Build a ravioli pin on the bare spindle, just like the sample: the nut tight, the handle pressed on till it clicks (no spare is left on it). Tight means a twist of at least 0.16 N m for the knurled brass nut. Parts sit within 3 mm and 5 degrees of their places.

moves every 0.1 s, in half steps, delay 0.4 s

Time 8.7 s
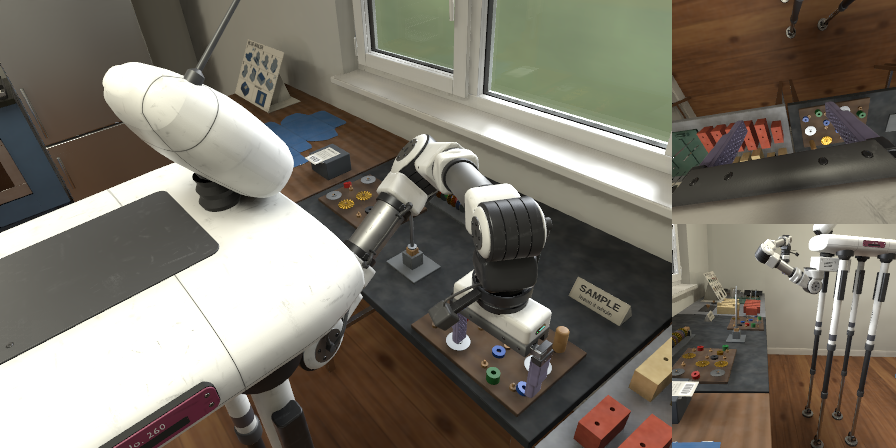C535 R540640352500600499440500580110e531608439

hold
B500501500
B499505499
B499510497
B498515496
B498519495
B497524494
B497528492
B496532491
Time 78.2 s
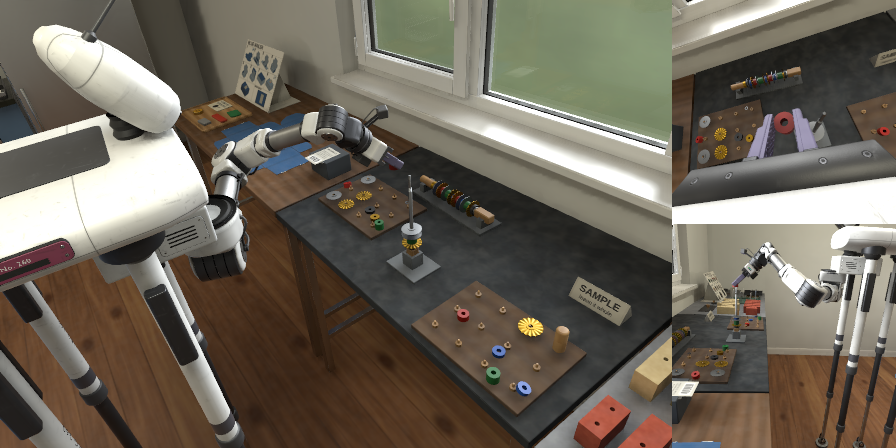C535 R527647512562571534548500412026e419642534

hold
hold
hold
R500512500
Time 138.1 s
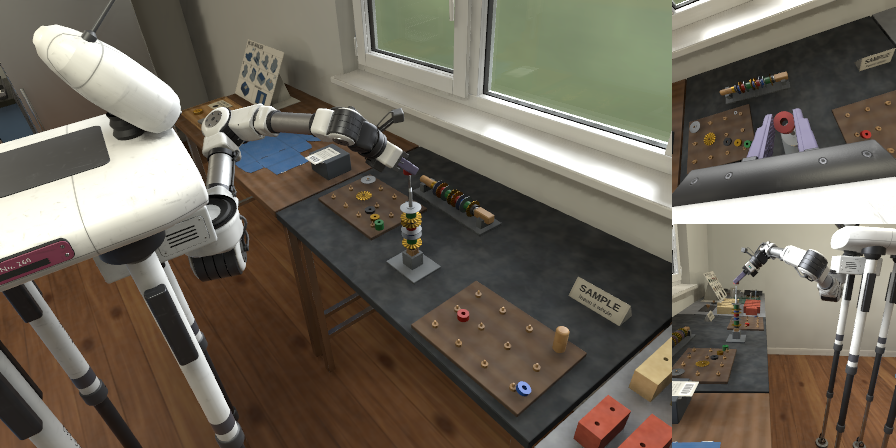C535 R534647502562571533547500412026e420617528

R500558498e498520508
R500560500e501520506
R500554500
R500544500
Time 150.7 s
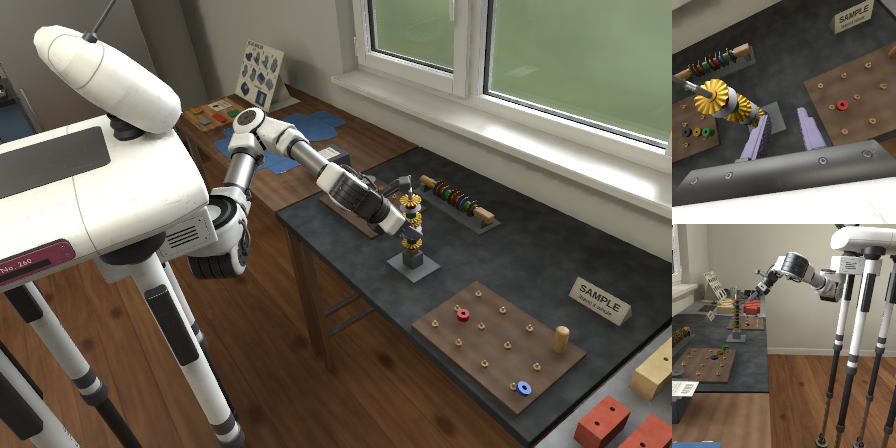C535 R532674472560575528539504408038e442620527

R548538408500510508500
R548540408500510508500
R548540408500510508500
R549538411500512508500
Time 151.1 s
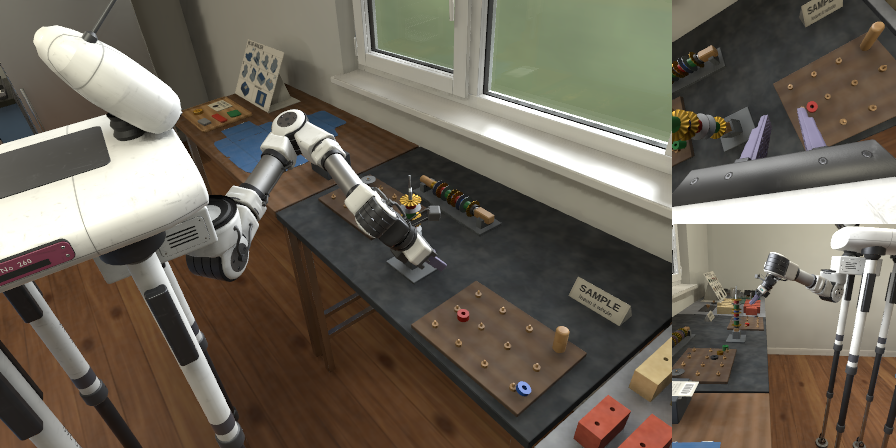C535 R542683453557579524531507405038e467621517

R549538411500512508500
R548538408500510508500
R548540408500510508500
R548538408500512508500
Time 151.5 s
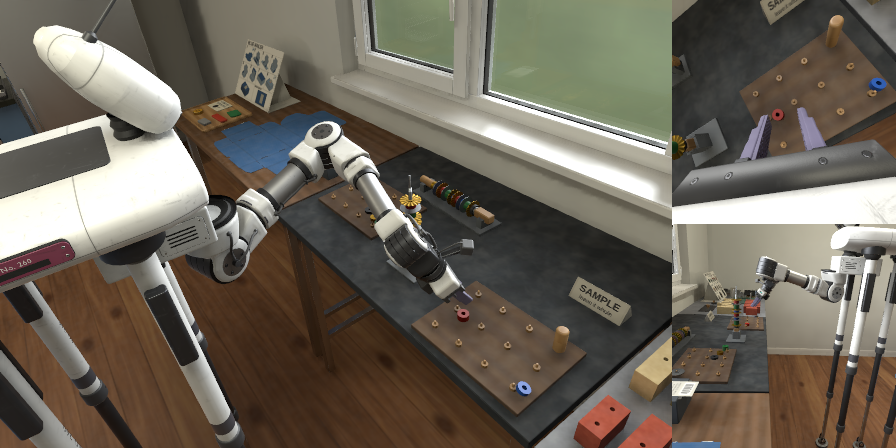C535 R552691433553582521524509403038e486626503

R547540412500512510500
R544542418500512508500
R536540432501508506500
R527530453499506504500
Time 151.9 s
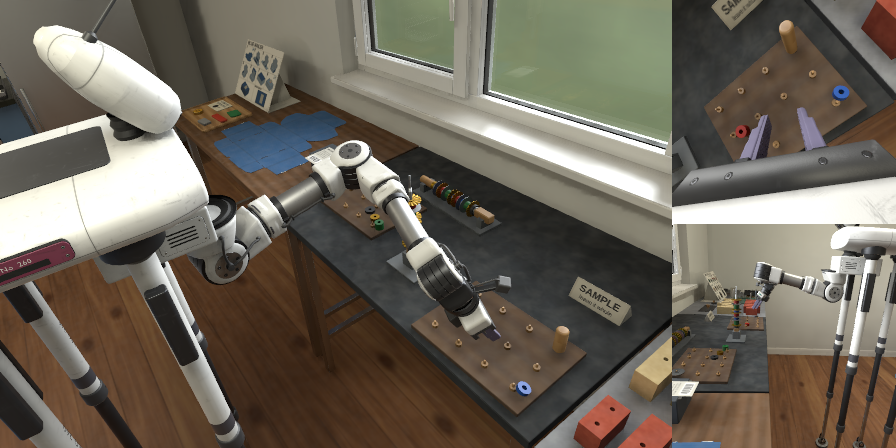C535 R563699414549585518516511402038e500632486

R516518473500504502500
R507508489
hold
hold
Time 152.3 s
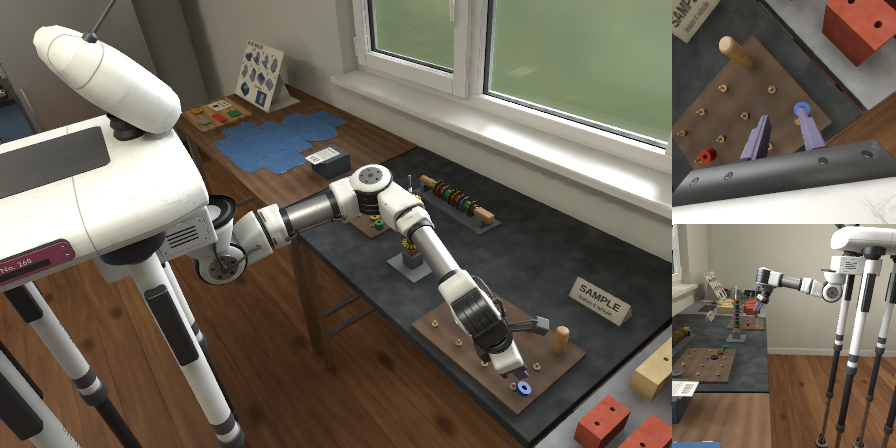C535 R571708397544588515508513401038e508640470

hold
hold
R504518499
R509536498
R506544499
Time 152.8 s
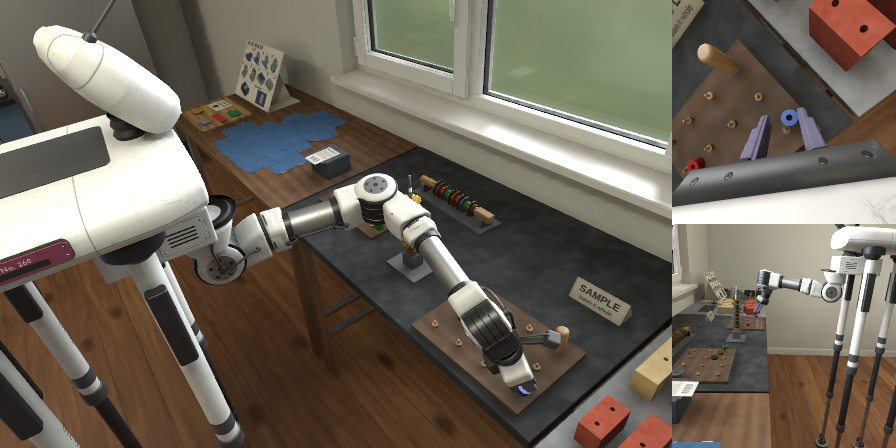C535 R573710393544589514506513401038e510642466

R500536498
R500520500
R500508500
hold
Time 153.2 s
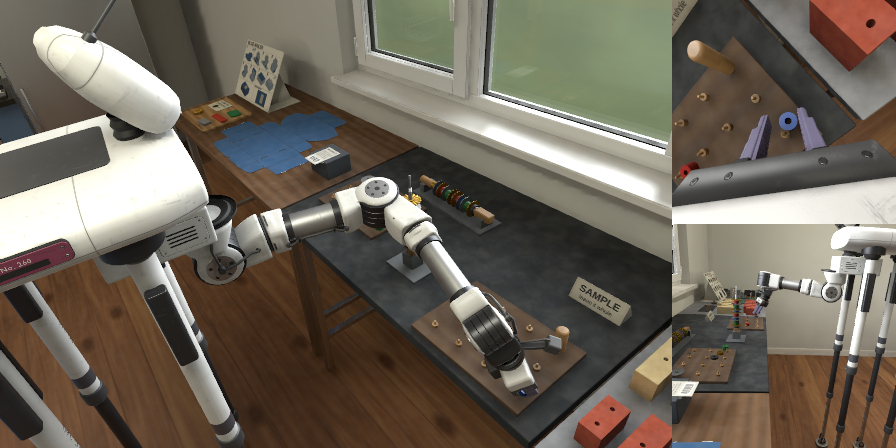C535 R575715393544589514506513401038e510644465

R498500500500500500484
hold
hold
hold
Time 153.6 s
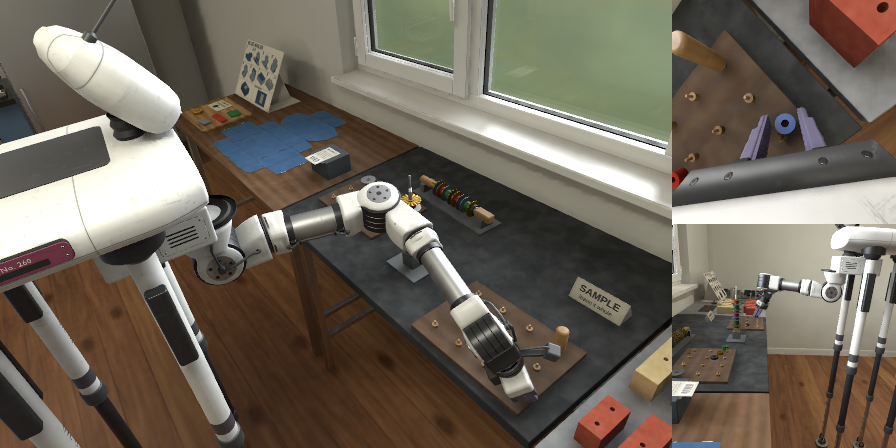C535 R575719393544589514506513401038e510646464

R500496500
R500476500500500500493
R499450504500500500504
R493426523499498498500
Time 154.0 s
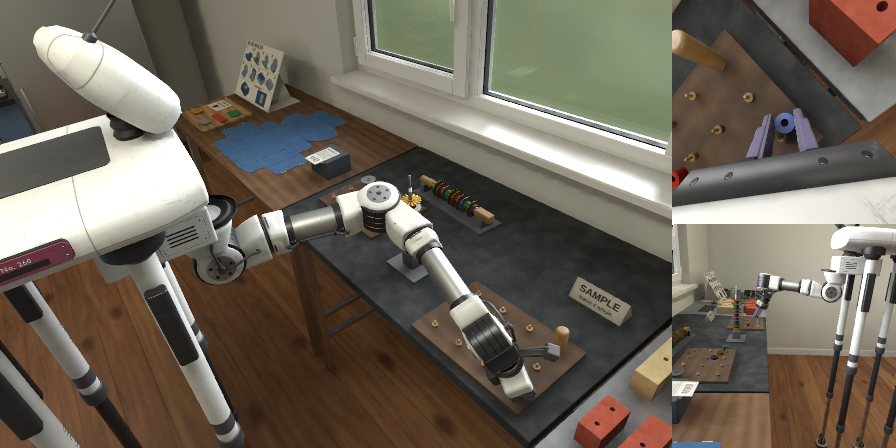C535 R574719393544589514506513401027e510646465

R484416543499496496500
R474420570499492494500e470442567
R467432583500490492500
R462440592500490492500
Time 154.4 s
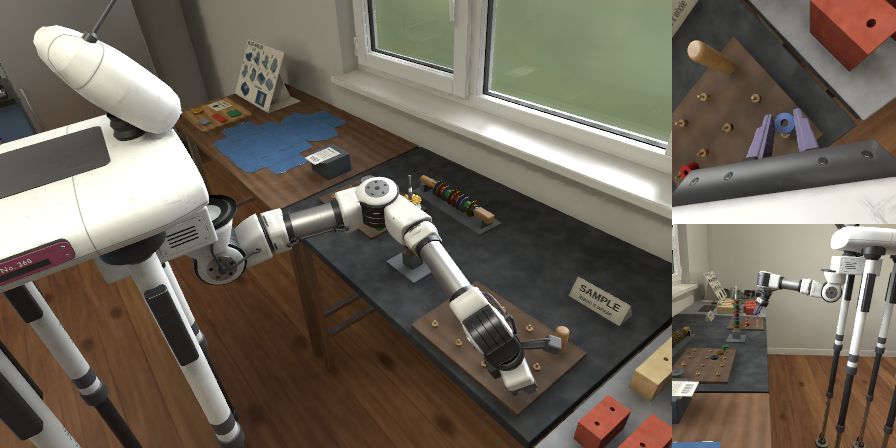C535 R574712393544589514506513401027e510644465

R462440592499490494500
R462440594499490494500
R462440592500488492500
R462440592500488492500
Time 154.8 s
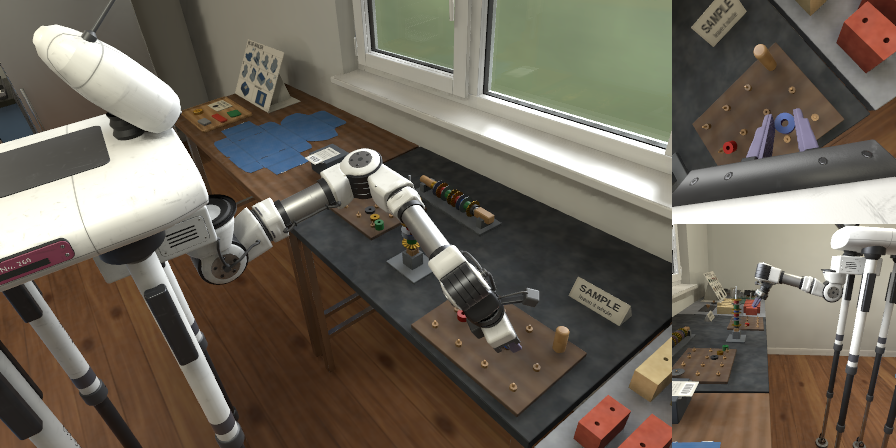C535 R568696408548586516512511401027e504632479

R462440592500490492500
R462440592500490492500e428500574
R462438592500490492500e426512571
R464440594500490492500
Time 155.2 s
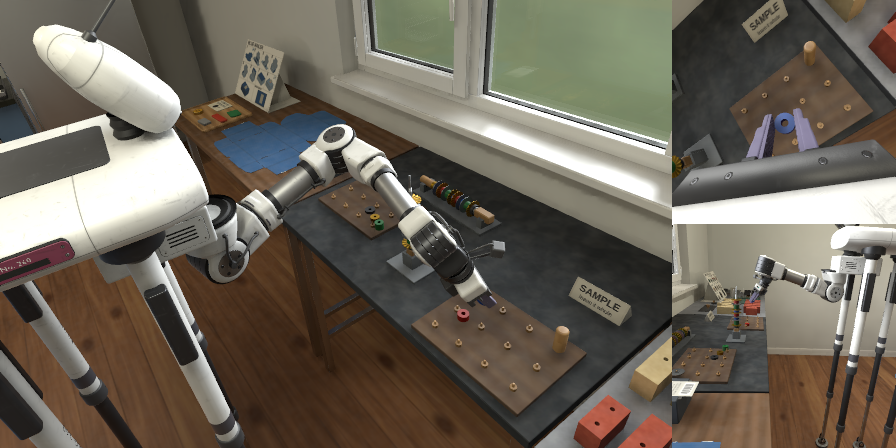C535 R560683428552583519520509403027e492624496

R464440594500488492500
R462438592500488492500
R462440592500490492500
R462440592500490492500
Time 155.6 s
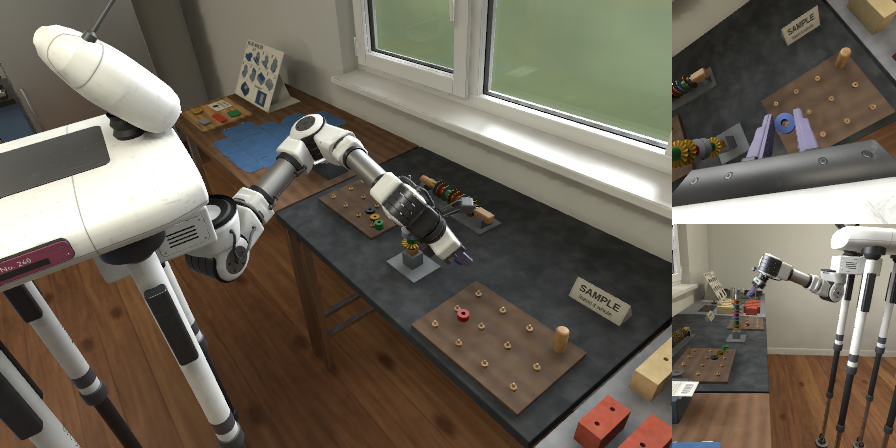C535 R552670447556580522527507404027e476622511

R462440592500488492500
R464444594500488492500
R465450597498488489500
R471466600498488491500
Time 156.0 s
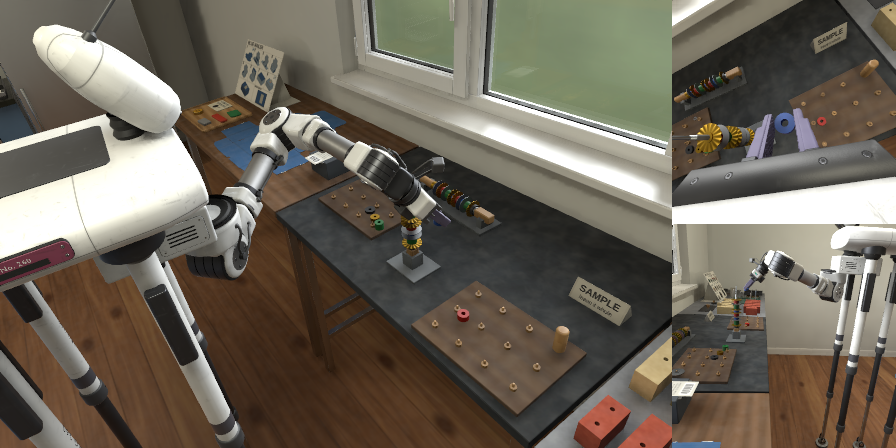C535 R544657467559576526535505406027e457619522

R477484599499492494500
R485498581501494496500
R491504555501496496500
R498504526
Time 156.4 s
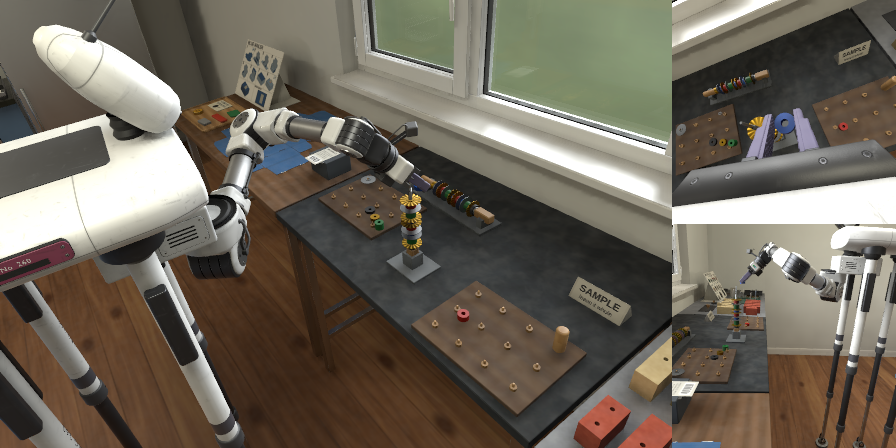C535 R537646487562573530543501410027e437620528

hold
R500502500
hold
hold
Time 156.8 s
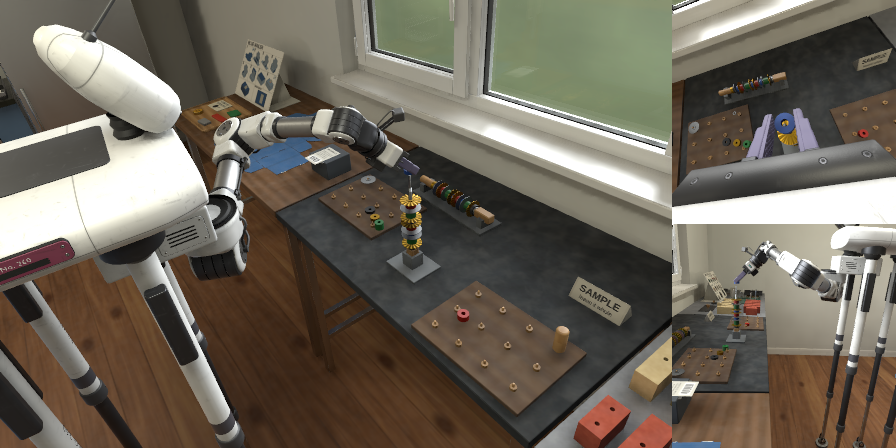C535 R534645502563571533546500411027e424626531

hold
hold
R500500498
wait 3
R500510500
R500524500
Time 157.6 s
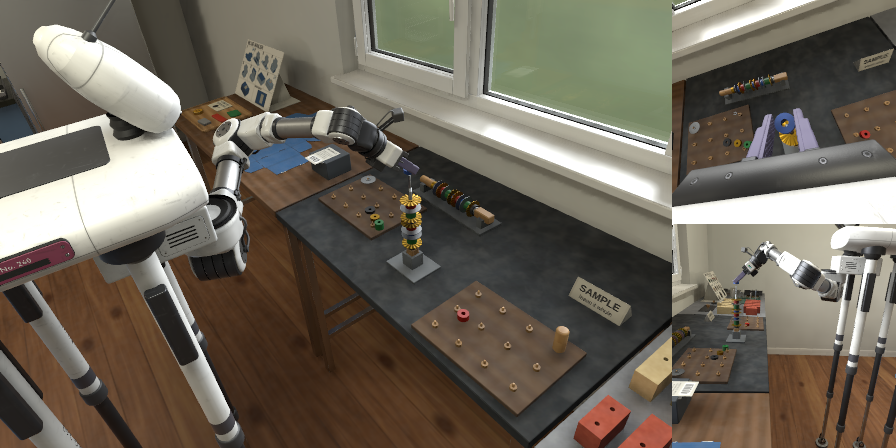C535 R534646502563571533546500411027e424627531

R500534500
R500538500
R500546500
R500552500
R500550500
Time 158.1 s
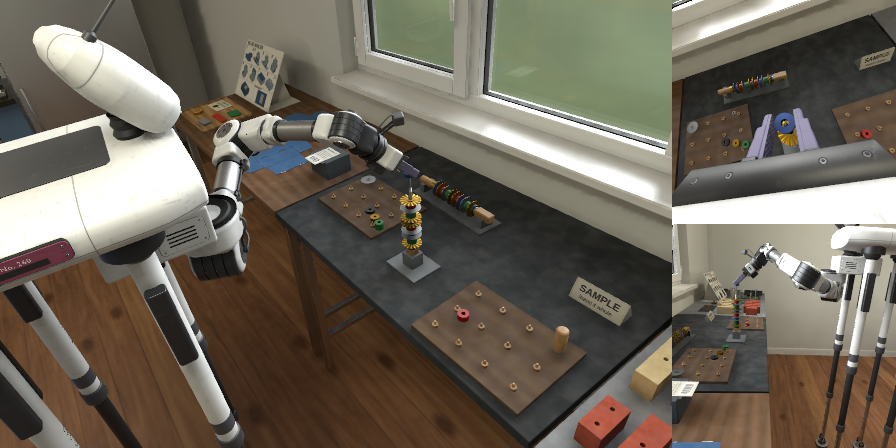C535 R534649502563571533546500411027e423628532

R500544500
R500534500
R500524500
R500512500
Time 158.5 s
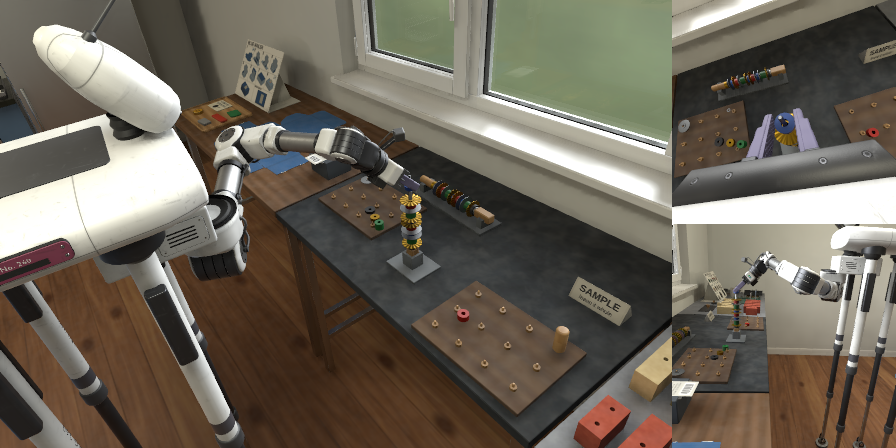C535 R534659502563571533546500411027e423632533

hold
hold
hold
R500500500500500500515
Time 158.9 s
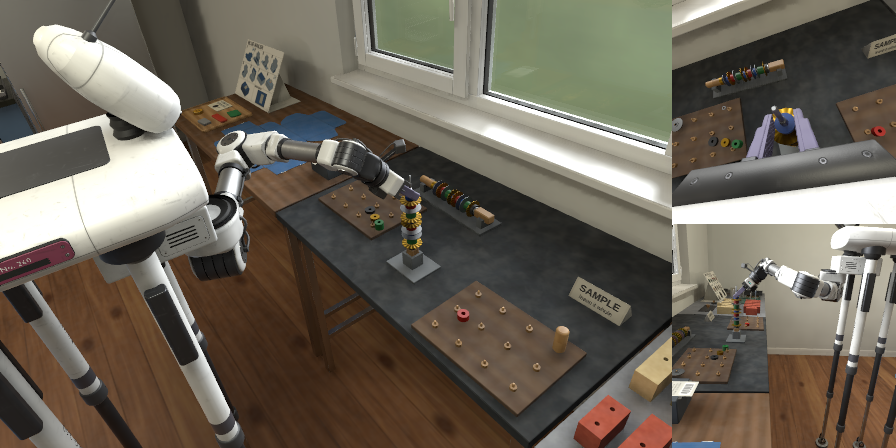C535 R534665502563571533546500411027e423636533

R500500500500500500509
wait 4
R489496495
R471486485
R447484490500498500528
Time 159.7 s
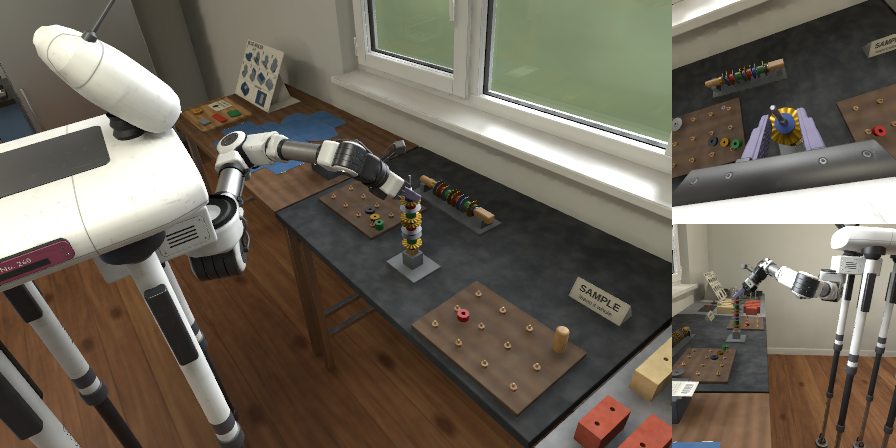C535 R534666502563571533546500411036e423636533

R426492510500496500500
R425510542500494500500
R442528575500494500500
R464538594500492500500
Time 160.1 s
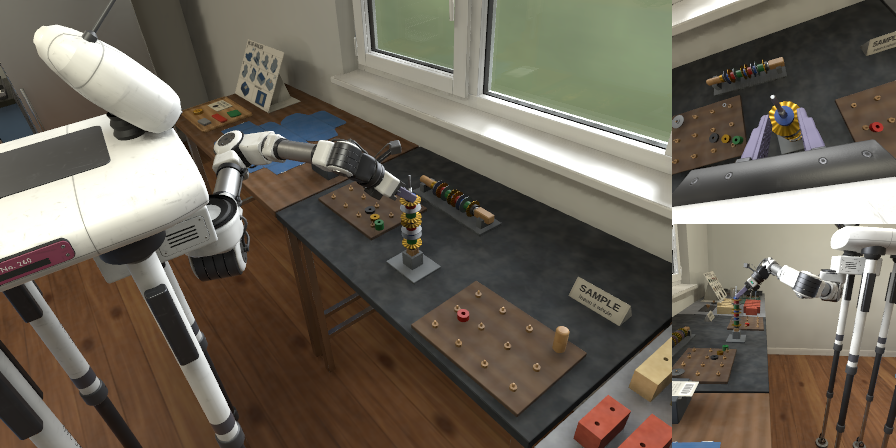C535 R530664500563571533546500411036e421636533

R478542604500492500500
R488542606500492500500
R492542607500492500500
R494540605500492500500
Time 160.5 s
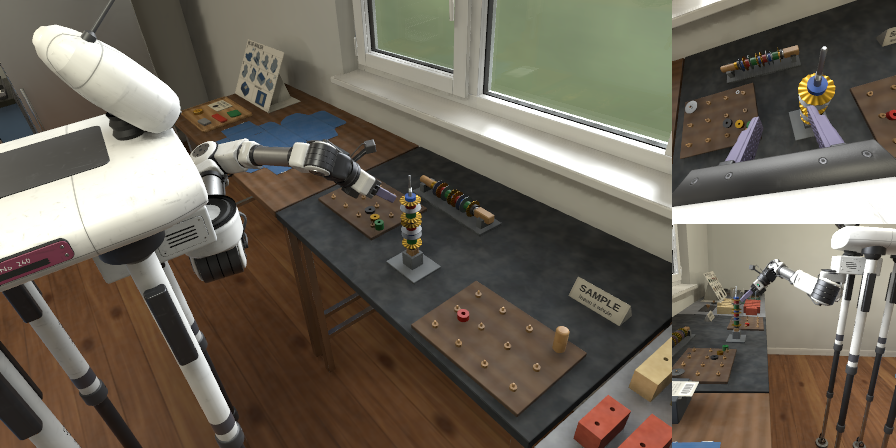C535 R516667511561571535550500413064e403640532

R494540605500492500500
R496540606500492500500
R496540606500492500500
R496540606500492500500
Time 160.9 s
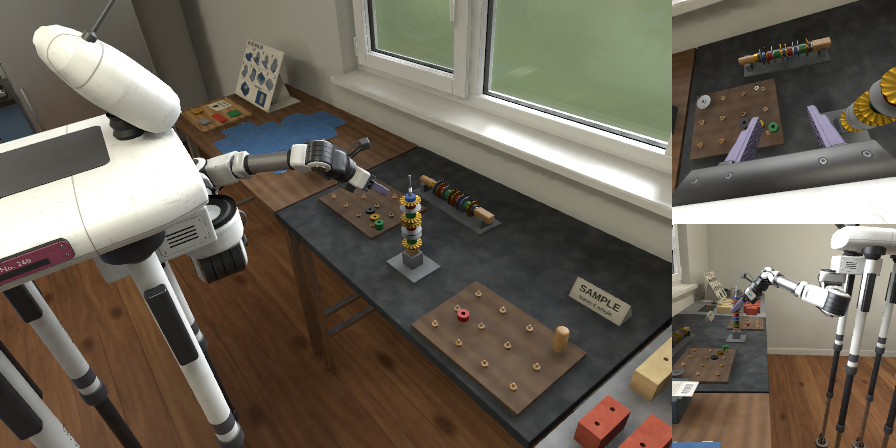C535 R514676533559571539555500416064e392650529

R494540607502492500500
R494540607502492500500
R496540606500492500500e518512504
R497540604500492500500
